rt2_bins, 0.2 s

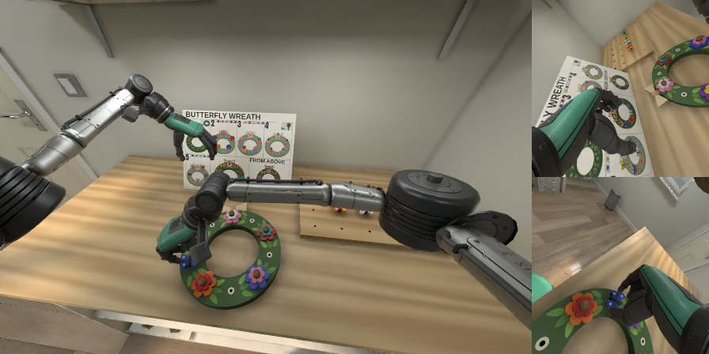R 345 206 64, 2 -2 -100, -19 98 -2, 18, tips 15 24 124, 15 70 125, 6 43 74, -10 40 66, -22 39 59. L 620 251 178, 0 0 -100, -14 99 0, 78, tips 15 0 124, 21 -93 125, 4 -93 125, -12 -93 122, -27 -91 108. Base. Head 3 32. Camera 147 5 483, 78 4 -63, 5 -100 -1

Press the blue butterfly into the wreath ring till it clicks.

0 129 127 129 130 131 128 239 128 131 128 127 124 128 128 129 128 127 128 128 128 127 128 128 128 128 128 128 128 48 128 128 128 128 128 128 128 128 128 128 128 128 128 128 128 128 128 128 128 128
